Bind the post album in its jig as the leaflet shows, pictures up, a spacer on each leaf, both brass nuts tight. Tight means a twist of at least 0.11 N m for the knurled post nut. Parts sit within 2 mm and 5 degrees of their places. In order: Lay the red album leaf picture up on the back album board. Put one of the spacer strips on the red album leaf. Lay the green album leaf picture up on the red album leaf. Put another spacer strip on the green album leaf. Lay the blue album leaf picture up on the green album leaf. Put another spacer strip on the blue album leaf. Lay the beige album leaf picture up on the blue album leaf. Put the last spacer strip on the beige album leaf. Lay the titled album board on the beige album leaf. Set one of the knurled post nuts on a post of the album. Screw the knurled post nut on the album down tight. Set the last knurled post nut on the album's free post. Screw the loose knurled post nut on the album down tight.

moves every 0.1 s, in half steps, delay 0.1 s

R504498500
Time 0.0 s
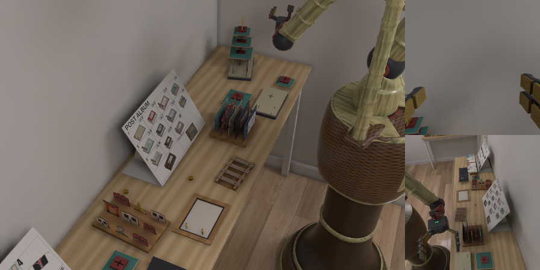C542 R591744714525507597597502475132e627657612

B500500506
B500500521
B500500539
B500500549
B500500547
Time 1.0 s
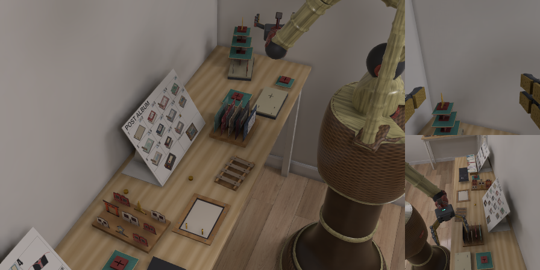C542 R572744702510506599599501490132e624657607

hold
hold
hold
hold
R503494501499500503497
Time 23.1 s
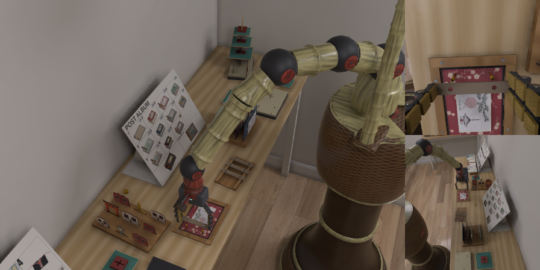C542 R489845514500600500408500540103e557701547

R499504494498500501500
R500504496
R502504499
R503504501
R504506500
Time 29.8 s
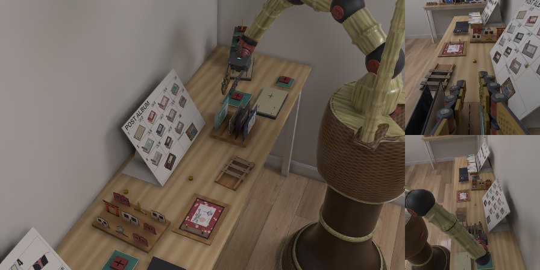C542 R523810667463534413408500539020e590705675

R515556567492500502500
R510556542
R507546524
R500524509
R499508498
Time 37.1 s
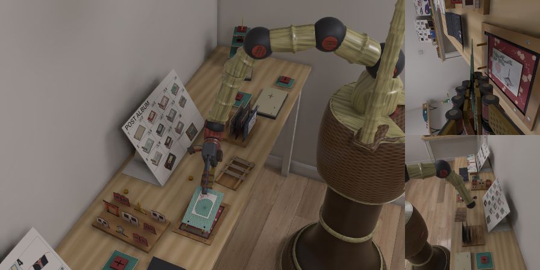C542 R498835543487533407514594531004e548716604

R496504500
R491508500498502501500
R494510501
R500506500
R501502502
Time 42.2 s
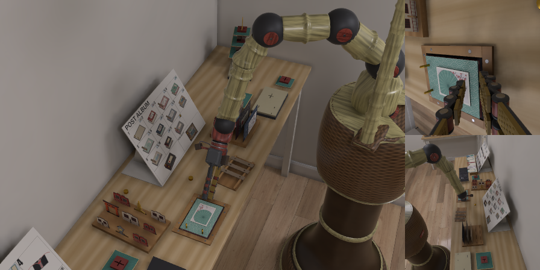C542 R500848550475579443531562572022e554695591

hold
R510472510510488506509
R521450520523472512527
R529450532533456518500
R539470540540442518540
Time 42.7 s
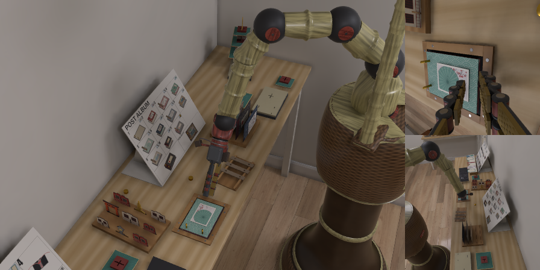C542 R501844552477582447522557579022e556689590

R539482544544434516540
R537488545546432515540
R538494547544430512540
R541496548541428507540
R540496546536432503540
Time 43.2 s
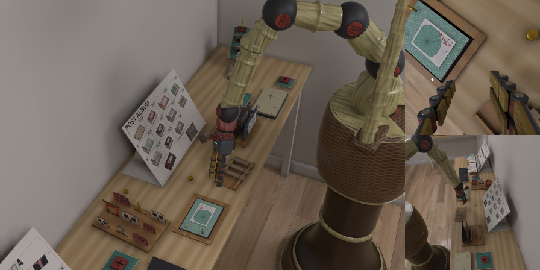C542 R511840563487595471466524591058e560677587

R538496543532438500534
R539498544529440498539
R545502550528440493500
R547504554524452493522
R542508550514472497500
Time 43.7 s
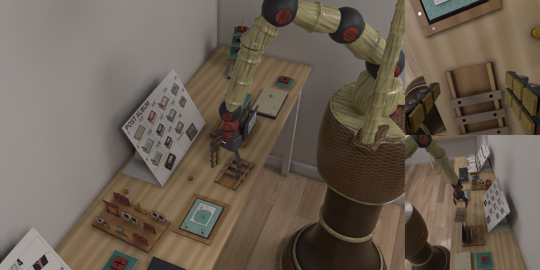C542 R520840575498600494421502561103e559673584

R531506535
R517502518
R505498504
hold
hold
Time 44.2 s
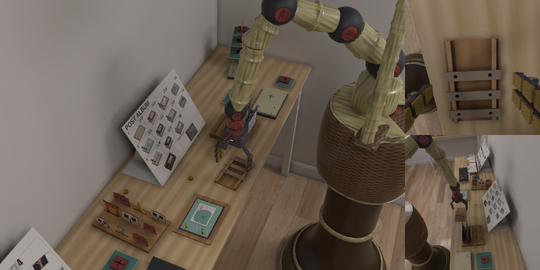C542 R526841582500600500414500551116e559673586

hold
R502524499500500500497
R501552497
R501558497
R499542498
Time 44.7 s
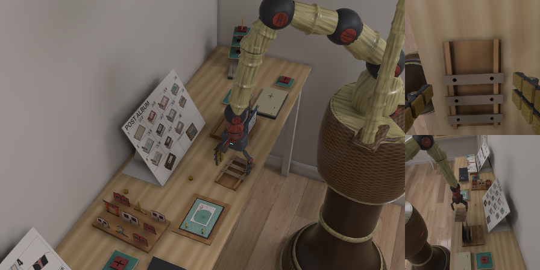C542 R526847582500600500414500551116e556678585

R503520501
R507504501
hold
R504496500500500500477
hold
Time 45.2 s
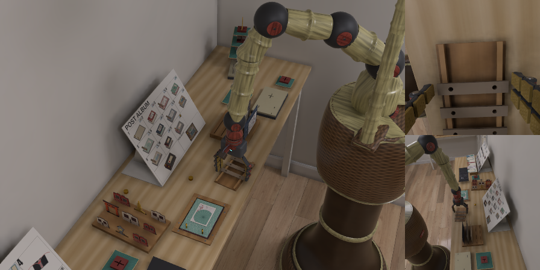C542 R526853582500600500414500551113e554683585

hold
R500496500
hold
hold
hold
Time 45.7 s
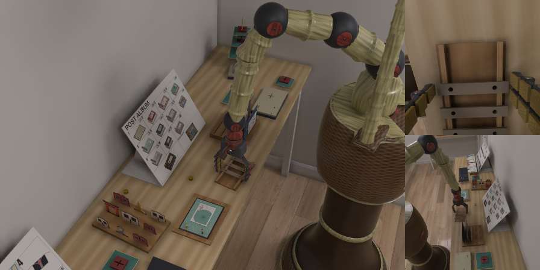C542 R526853582501600500414500551107e554683585

hold
hold
hold
R501474497
R497452490
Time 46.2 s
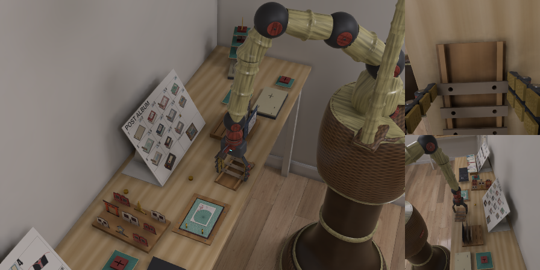C542 R526853582500600500414500551103e554683585

R484438468500498500500
R474442441500496500500
R456458415500494500500
R447478399500494500500
R444492394500494500500
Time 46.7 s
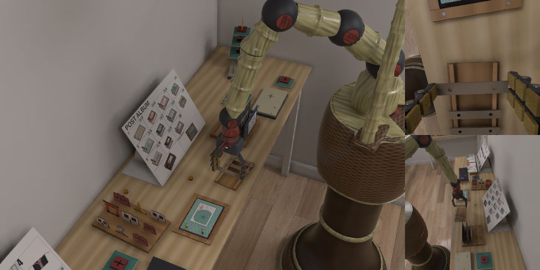C542 R520841570500600500413500549103e559674577

R442494395498494501500
R446496397498492501500
R448498396497492502500
R445496395497494502500
R445498395498496501500
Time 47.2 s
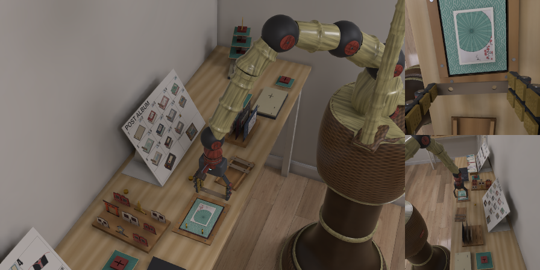C542 R504840543501600501410500544103e558682561

R450502404498496501500
R459508415499496503500
R468510435
R479510455
R490506478
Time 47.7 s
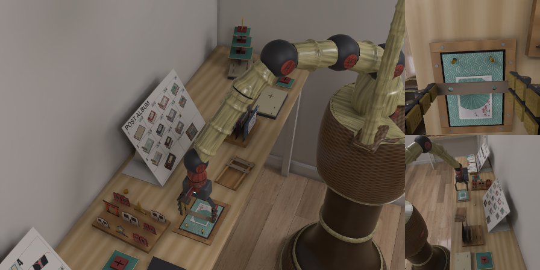C542 R492842519501600501409500541103e557695549

hold
R503496501
hold
hold
R501500497
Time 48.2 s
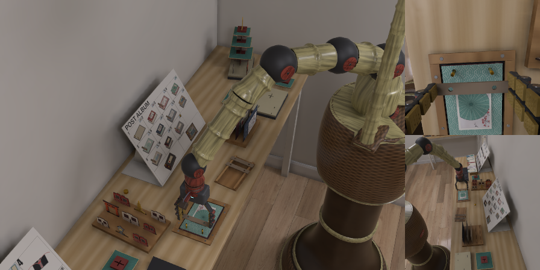C542 R490843516500600500409500541103e557698547

R501502493
R500504491
R500504491
R498502492
R499502494
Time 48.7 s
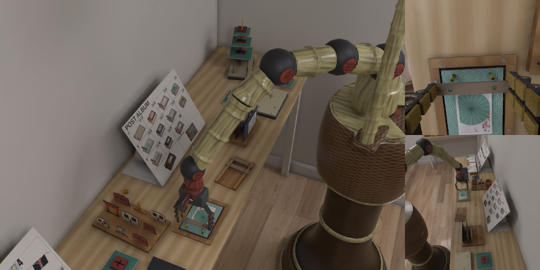C542 R489845514500600500409500541103e556700546

R501504493
R502506496
R502504499
R501504502
R503506501
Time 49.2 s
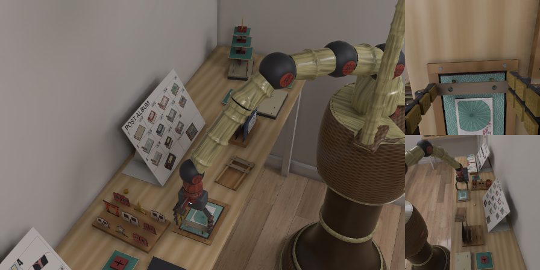C542 R489847513500600500409500541103e556703546

R503508501
R504508500
R503508501
R503508501
R503508501
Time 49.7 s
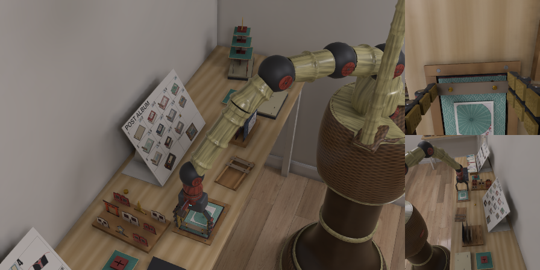C542 R489850513500600500409500541103e555705545

R503508501
R503506501
R503502501
hold
R505498502
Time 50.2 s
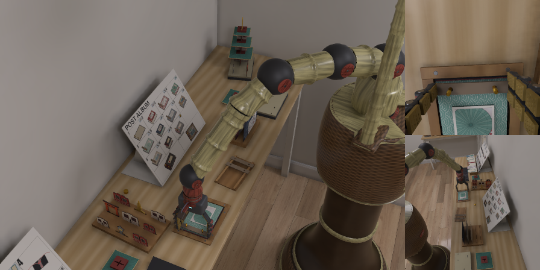C542 R488853513500600500409500541103e555708545

hold
R505496502500500500510
R503496501500500500508
hold
hold
hold
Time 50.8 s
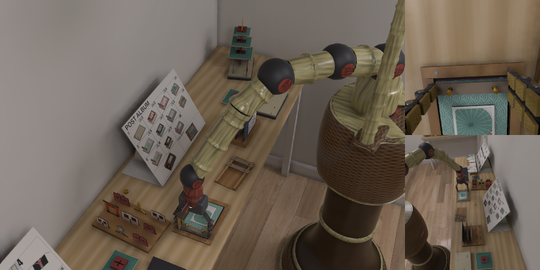C542 R489853513500600500409500541103e555707545

R503496501
hold
hold
R504462500
R503424501
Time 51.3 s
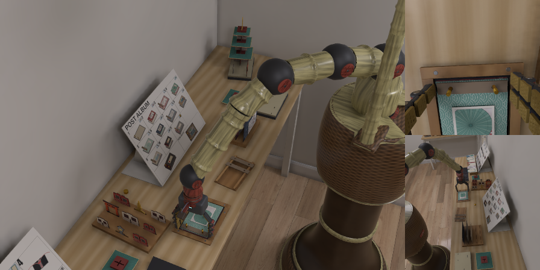C542 R489851513500600500409500541111e555706545

R499388498
R504376502499500498497
R506368510497500499500
R513374527494500501492
R526398559487498505500
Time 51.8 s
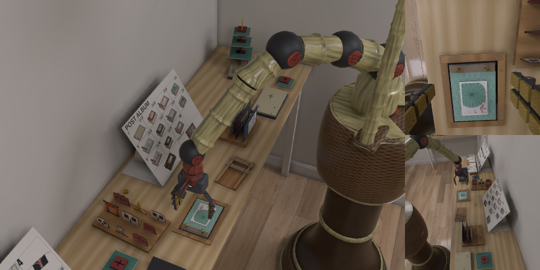C542 R490821515498600497409500541111e562681551

R540426587481500506484
R551458609477500508500
R554480614474500510485
R553494613474500510500
R551496609475500509488
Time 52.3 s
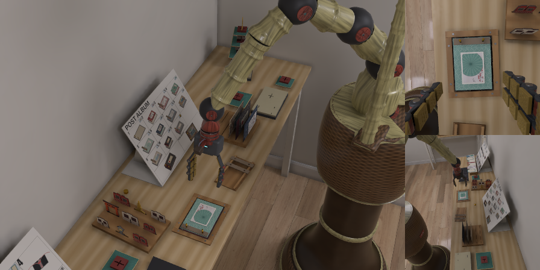C542 R502811542489597477409500540087e570660573

R549496606475500509500
R550496605475500509488
R552496608475500509500
R555496614475500512489
R555496616475500512500
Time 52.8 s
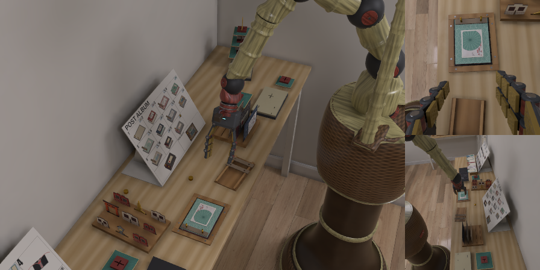C542 R513811567482589458409500541071e575657593

R555496616474500510488
R552496615474500510500
R554496614474500510488
R554496614475498512500
R555496616475498512488
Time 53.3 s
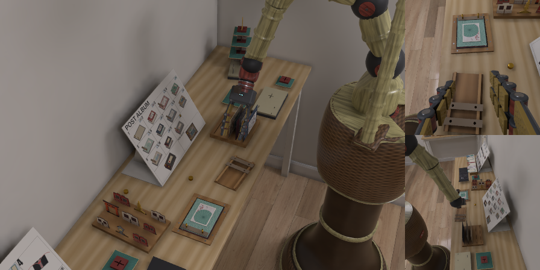C542 R526811598472573438409500541051e581662622

R555498616472500511500
R555498616472500511487
R555498616474498510500
R553496617474498510488
R555498616474498510500
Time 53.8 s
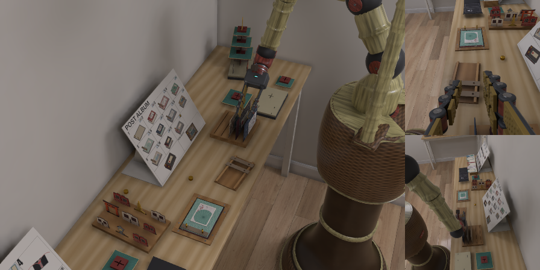C542 R540810629465553422409500541033e591675653

R555498616474500510489
R555504616474500510500
R552512615475498509495
R546532601481498506500
R537552580489498504500
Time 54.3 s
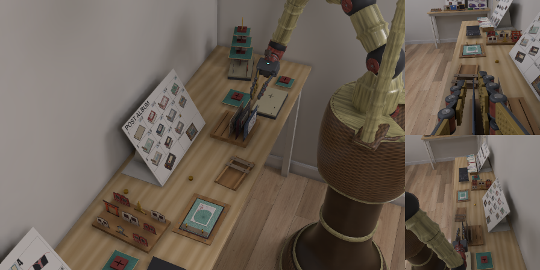C542 R554811660461530413409500541018e604695678

R526560554494498501500
R517556534
R509538516502500499500
R504518502
hold
